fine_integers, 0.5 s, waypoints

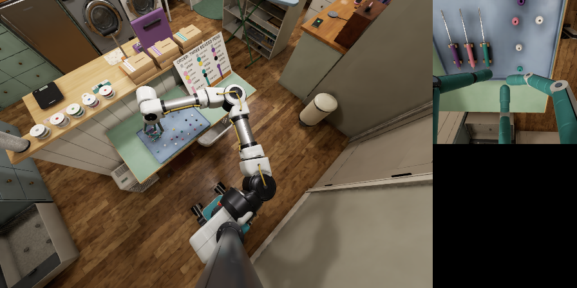R 647 -17 153, 7 26 -96, -85 52 8, 17, tips 0 -27 200, 8 4 200, -8 4 200. Base. Camera 130 -43 951, 27 -24 -93, -66 -75 0
64667,-1660,15344,-14305,25692,2892,1722,0,-2728,19992,766,448,19982,-766,448,19982,0,0,0

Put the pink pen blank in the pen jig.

73445,-232,5531,-20189,19864,4049,1668,0,-2707,19988,797,469,20013,-796,469,20013,-1,25,0
